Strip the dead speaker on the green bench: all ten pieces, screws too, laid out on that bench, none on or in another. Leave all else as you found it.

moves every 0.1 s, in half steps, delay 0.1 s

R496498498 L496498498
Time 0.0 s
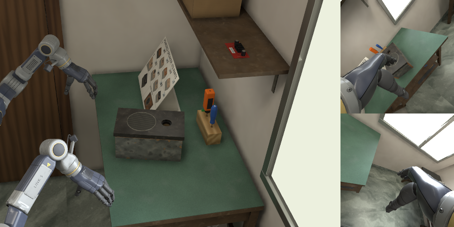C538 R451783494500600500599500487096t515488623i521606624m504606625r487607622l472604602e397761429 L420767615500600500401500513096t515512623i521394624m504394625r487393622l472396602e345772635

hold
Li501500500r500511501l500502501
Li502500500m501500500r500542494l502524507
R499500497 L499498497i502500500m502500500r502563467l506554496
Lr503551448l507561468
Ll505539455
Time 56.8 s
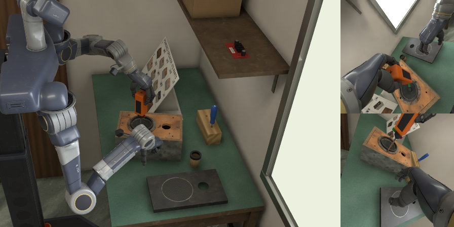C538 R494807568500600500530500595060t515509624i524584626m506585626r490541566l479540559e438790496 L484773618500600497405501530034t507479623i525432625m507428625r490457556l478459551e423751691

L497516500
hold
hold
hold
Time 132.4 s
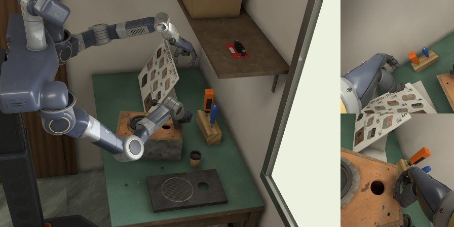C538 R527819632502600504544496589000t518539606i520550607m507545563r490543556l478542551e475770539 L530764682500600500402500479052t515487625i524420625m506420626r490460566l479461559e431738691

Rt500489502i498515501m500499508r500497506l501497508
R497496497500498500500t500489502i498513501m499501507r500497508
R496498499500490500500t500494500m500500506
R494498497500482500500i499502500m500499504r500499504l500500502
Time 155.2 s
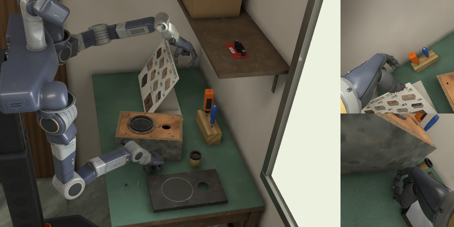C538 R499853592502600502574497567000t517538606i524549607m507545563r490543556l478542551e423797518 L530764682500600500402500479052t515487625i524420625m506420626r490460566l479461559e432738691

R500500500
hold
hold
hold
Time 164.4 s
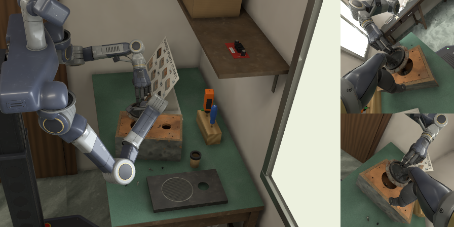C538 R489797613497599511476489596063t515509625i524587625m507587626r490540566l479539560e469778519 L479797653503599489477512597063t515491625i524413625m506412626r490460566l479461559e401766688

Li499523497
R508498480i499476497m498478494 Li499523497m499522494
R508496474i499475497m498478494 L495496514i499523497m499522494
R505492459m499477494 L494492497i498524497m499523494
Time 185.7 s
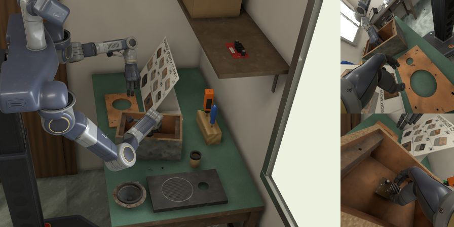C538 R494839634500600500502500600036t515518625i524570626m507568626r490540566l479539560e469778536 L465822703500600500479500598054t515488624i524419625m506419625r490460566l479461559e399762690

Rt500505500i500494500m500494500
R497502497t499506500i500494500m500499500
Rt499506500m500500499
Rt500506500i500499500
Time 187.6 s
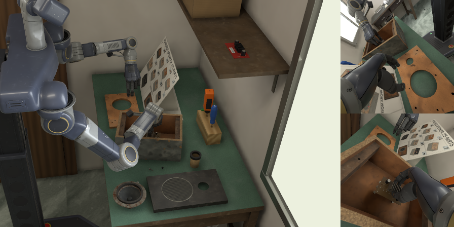C538 R494828633500600500502500600018t514530624i523563626m506563625r490541558l479540552e471776534 L465822703500600500479500598054t515488624i524419625m506419625r490460566l479461559e399763690

R499428499
R497426497
R497424497r500501499l500501499
R494428489500498500500
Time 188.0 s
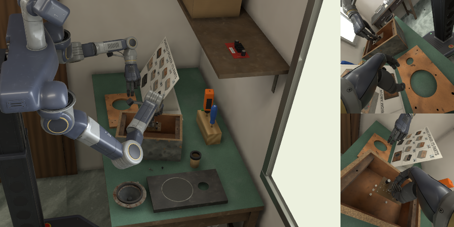C538 R494812634500600500502500600018t514530624i523563626m506563625r490541557l478541552e475772533 L465822703500600500479500598054t515488624i524419625m506419625r490460566l479461559e399762690

R478446456500494500500
R463468417500488500500e492516435
R454486397500484500500
R451496392500484500500
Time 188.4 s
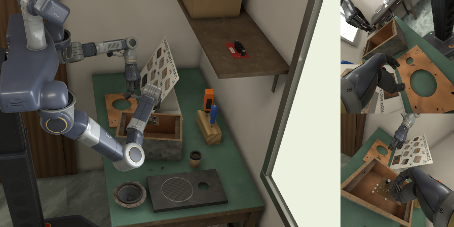C538 R490801625500600500498500600018t514530624i523563626m506563625r490542556l478542551e476772526 L465822703500600500479500598054t515488624i524419625m506419625r490460566l479461559e399762690

R448502392499484501500
R451506394499484501500
R452526401499482501500e431534433
R458550412497484500500
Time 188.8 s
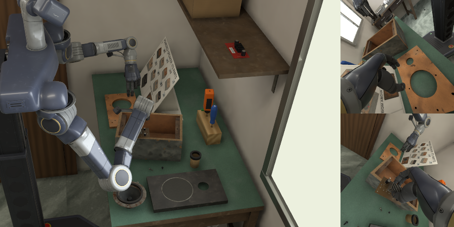C538 R480800602501600501486499599018t514530624i523563626m506563625r490542556l478542551e465780509 L465822703500600500479500598054t515488624i524419625m506419625r490460566l479461559e399762690

R471578440499490501500
R485602469499496501500
R492612488
R496610496e452518505
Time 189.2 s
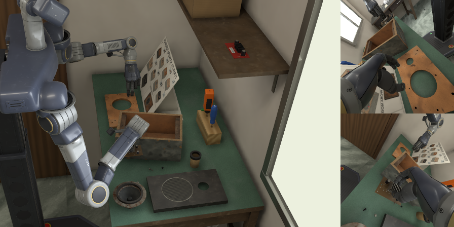C538 R474816589500600501479499598018t514530624i523563626m506563625r490542556l478542551e446789501 L465822703500600500479500598054t515488624i524419625m506419625r490460566l479461559e399762690

R499592499
R500574497
R497558497
R497546497
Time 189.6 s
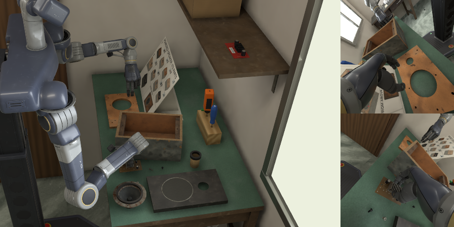C538 R474837589500600500479500598018t514530624i523563626m506563625r490542556l478542551e438792502 L465822703500600500479500598054t515488624i524419625m506419625r490460566l479461559e400762690

R497530497
R499518499
R500510497
hold
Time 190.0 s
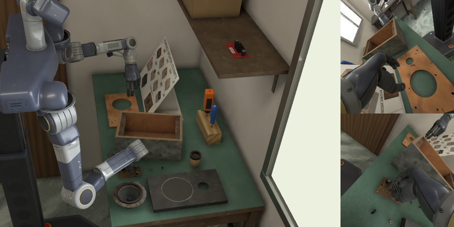C538 R474845588500600500479500598018t514530624i523563626m506563625r490542556l478542551e436793503 L465822703500600500479500598054t515488624i524419625m506419625r490460566l479461559e399762690

R497498497
hold
Rt503523492i498486496m499489496r500501500
Rt501508498i500495499m500496499
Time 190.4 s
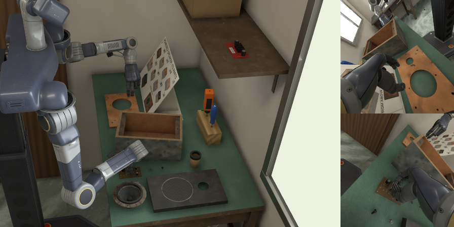C538 R474845588500600500479500598018t514530624i523563626m506563625r490542556l478542551e435793503 L465822703500600500479500598054t515488624i524419625m506419625r490460566l479461559e399762690

Rt500499500i500501500m500501500r500499500
Rt500498500i500502500m500502500r500499500
Rt500498500i499503500m500503500
Rt500497500i500504500m500504500
Rt500490499i500510499m500509499r500500503l500498503
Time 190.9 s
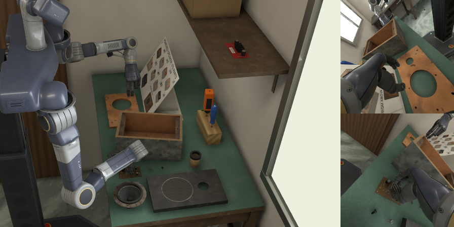C538 R474845588500600500479500598024t514527625i523565626m506566626r490542556l478542551e435793503 L465822703500600500479500598054t515488624i524419625m506419625r490460566l479461559e399762690

Rt501492500i500508500m500507500r500499503l500499503
Rt501495500i500505500m500505500r500499507l501498506
Ri500501500l500500504
Rl500500503
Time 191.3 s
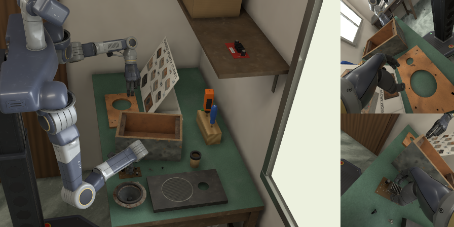C538 R474845588500600500479500598040t515519624i523574626m506574625r490541560l478540554e435793503 L465822703500600500479500598054t515488624i524419625m506419625r490460566l479461559e399762690

Rr500500502l500500502
Rr500500502
Rr500500502
Rl501500501
R499496499t500496500i500504500m500504500
R499480499t500488500i500512500m500512500l500499501
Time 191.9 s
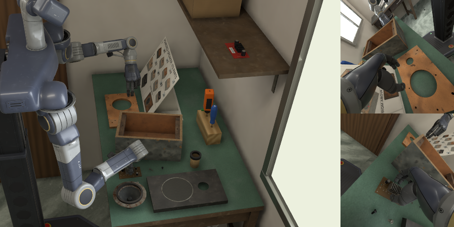C538 R474845588500600500479500598040t515519624i523574626m506574625r490541565l478540558e435793503 L465822703500600500479500598054t515488624i524419625m506419625r490460566l479461559e399762690

R498464496t500486500i500514500m500514500l500499501
R498452490
R501444482
R504436463
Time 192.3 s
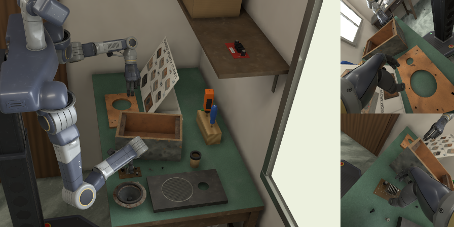C538 R474838588500600500479500598067t515506625i523588626m506588625r490541566l478539560e436792502 L465822703500600500479500598054t515488624i524419625m506419625r490460566l479461559e399762690

R507428449
R506422437
R506420435e513480460
R508426439499498501500e518478463
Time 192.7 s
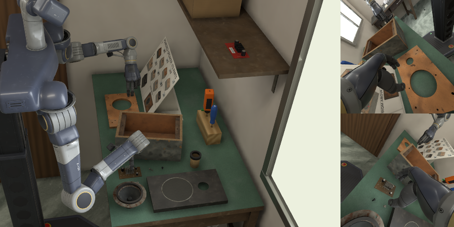C538 R475823578501600500479500598069t515504624i523589626m506589625r490541566l479539560e436790496 L465822703500600500479500598054t515488624i524419625m506419625r490460566l479461559e399762690

R506434446e517480470
R504450460
R503468473
R501484484
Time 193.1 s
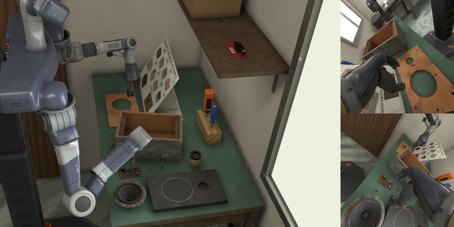C538 R477809567500600500478500598070t515504624i523589626m506589625r490541566l479539560e439786490 L465822703500600500479500598054t515488624i524419625m506419625r490460566l479461559e400762690

hold
hold
hold
hold
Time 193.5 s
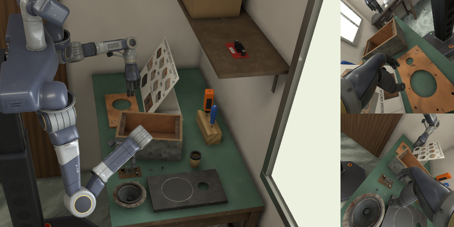C538 R477807565500600500478500598070t515504624i523589626m506589625r490541566l479539560e439786489 L465822703500600500479500598054t515488624i524419625m506419625r490460566l479461559e400762690

hold
R499500499
hold
R499500499
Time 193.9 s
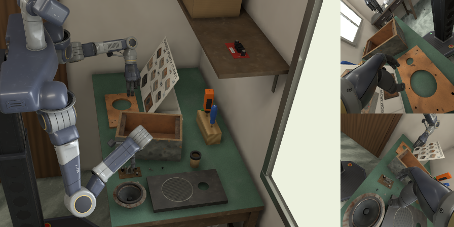C538 R477807566500600500478500598070t515504624i523589626m506589625r490541566l479539560e439786489 L465822703500600500479500598054t515488624i524419625m506419625r490460566l479461559e400762690

hold
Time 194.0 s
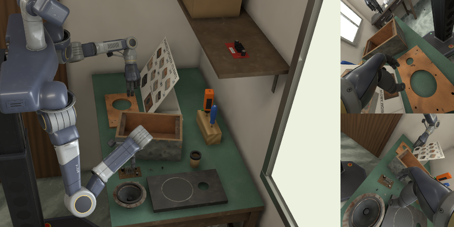C538 R477807566500600500478500598070t515504624i523589626m506589625r490541566l479539560e439786489 L465822703500600500479500598054t515488624i524419625m506419625r490460566l479461559e400762690

hold
hold
hold
hold
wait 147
done
